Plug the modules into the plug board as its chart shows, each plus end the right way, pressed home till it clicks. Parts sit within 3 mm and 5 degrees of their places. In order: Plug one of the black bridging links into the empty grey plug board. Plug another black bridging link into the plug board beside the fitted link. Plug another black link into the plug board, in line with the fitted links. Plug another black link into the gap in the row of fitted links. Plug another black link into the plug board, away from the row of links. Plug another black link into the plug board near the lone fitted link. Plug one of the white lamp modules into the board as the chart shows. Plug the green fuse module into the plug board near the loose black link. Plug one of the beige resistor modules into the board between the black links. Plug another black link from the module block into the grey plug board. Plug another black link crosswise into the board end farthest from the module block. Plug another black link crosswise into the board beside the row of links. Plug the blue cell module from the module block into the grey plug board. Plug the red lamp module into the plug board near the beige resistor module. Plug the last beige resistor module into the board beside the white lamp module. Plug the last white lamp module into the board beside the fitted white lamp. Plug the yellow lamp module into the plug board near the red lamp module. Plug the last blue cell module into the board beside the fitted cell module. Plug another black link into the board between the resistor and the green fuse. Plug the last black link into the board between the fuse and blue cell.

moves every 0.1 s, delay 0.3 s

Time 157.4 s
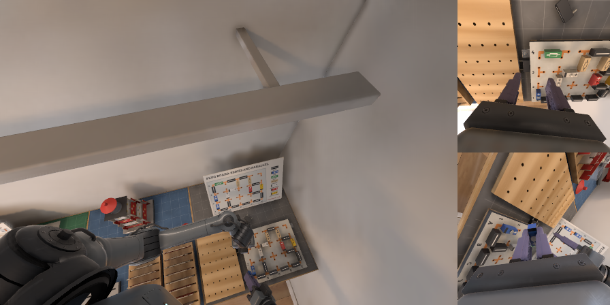C561 R524729223467580550416451523015e542635122 L522731256507599488600492495052e438652255

R505506519484478479500 L515519544506524502500
R505508519483477482500 L511527536505520502500
R505514518483479485500 L506528521503513502500
R505521518485482488500 L502523507502507501500
R503525510491489493500 L499514500
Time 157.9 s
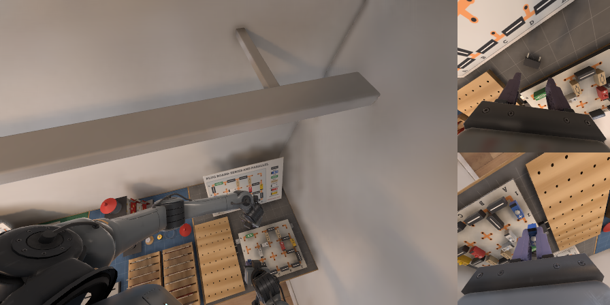C561 R527732233490598515401491491015e549646143 L530741282500600498586499448052e457642275

R501525503
R500516499
R500505500
hold
hold
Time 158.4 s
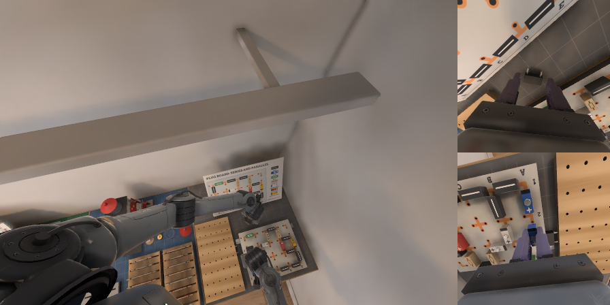C561 R529743238500600500403500475015e552651160 L531747284500600500582500443052e463640275

hold
R500501500
R500503500
R500504500
R500505500
R500505500
R500505500
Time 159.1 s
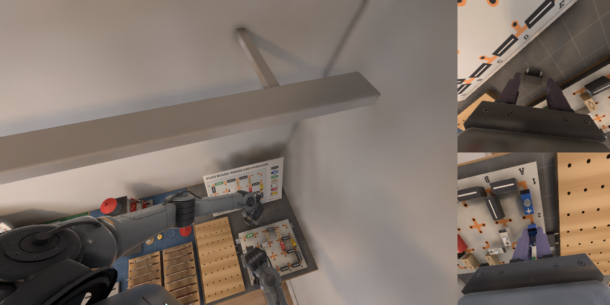C561 R528744238500600500403500475015e552651161 L531747284500600500582500443052e462640275

R500506500
R500506501
R500506501
R500508500
R500509500
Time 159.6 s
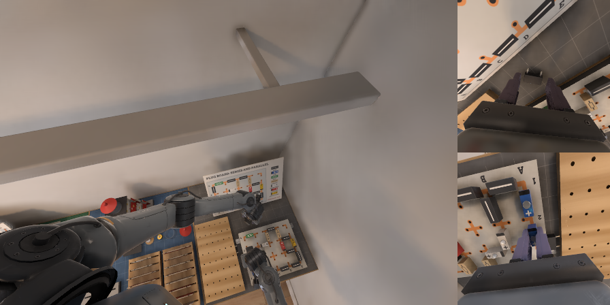C561 R528747238500600500403500475015e552651162 L531747284500600500582500443052e462640275

hold
hold
R500505500500500500510 L499506501
R500502501 L499512500500499500500
R500501501 L500513499
L501510500
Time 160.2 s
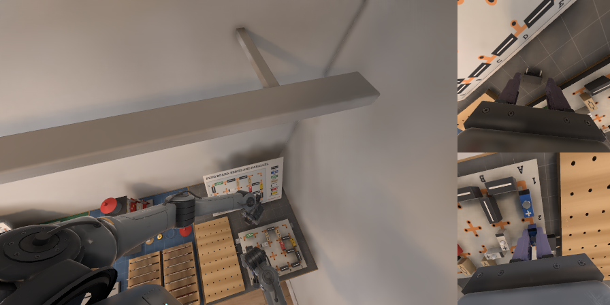C561 R528747238500600500403500475015e552651162 L531747284500600500582500443052e462640275

L500505501
hold
hold
R500500499500500500505 L500500500500500500460
L500500500500500500460
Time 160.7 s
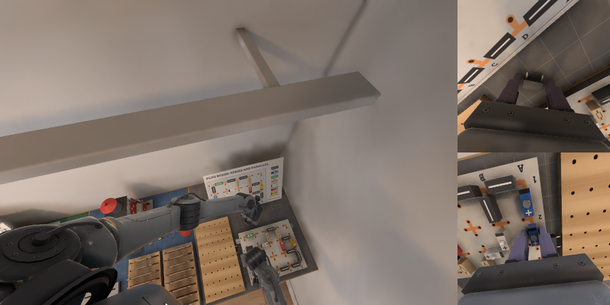C561 R529747238500600500403500475025e552651162 L531753284499600500583500444052e467639273

L500500500500500500460
hold
L500500500500500500460
L500500500500500500490
L500500500500500500490
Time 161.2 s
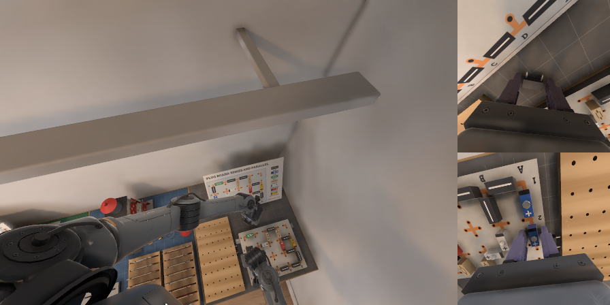C561 R528747238500600500403500475030e552651162 L531753284500600500583500444040e467639273

L500500500500500500490
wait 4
R499487500 L500488500
R499475500501502501500 L500474498500499499500e475507507
R500472497506508505500 L498462490498495499500e468511502
R501475491511514509500 L497458478496489499500
R502480486514519513500 L496468462495479498500
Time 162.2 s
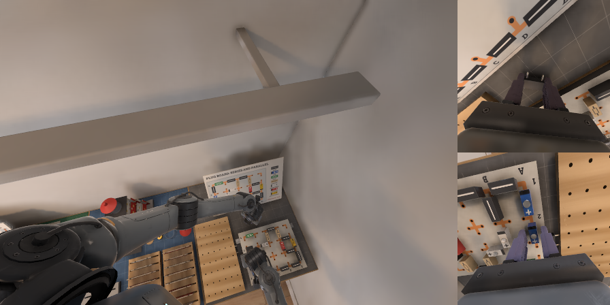C561 R528743238500600500403500475030e552651161 L531749284500600500583500444039e465640274

R502485486516522516500 L493482450493471498500
R501490485516523518500e485482456 L492490445491468498500
R502492486516522520500e488482464 L494493447491467499500
R502492487515521522500e490483471 L495494448490467500500
R502493486513520523500e491486478 L494494448490468501500
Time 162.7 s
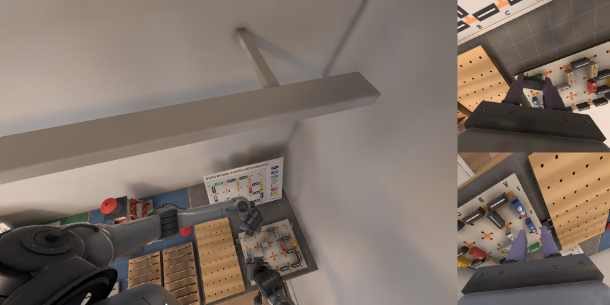C561 R529732233482595526402480504030e545645139 L528733266505600492597493477039e448648266

R502493486512518525500 L493494447490469501500
R502493486512517526500 L494493448490471501500
R502492485511516528500 L495494457492479501500
R502491484510514529500 L496496469495487501500
R503491482509511529500 L498498484497493501500
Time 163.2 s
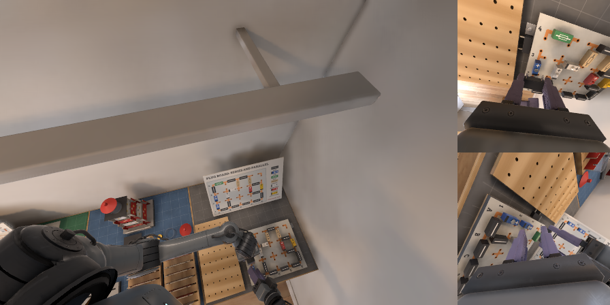C561 R530728224460568562431433529030e540636124 L525728234514596478590496543039e433653238

R502492482508509529500
R498496494506507521500
R492501506504504512500
R491502507502501506500
hold
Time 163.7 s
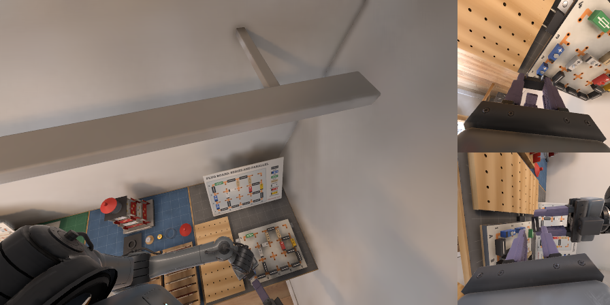C561 R531724216449536578477407527030e543637125 L524727225516595475584500555039e430652233

hold
hold
hold
hold
R495503508
R490506516
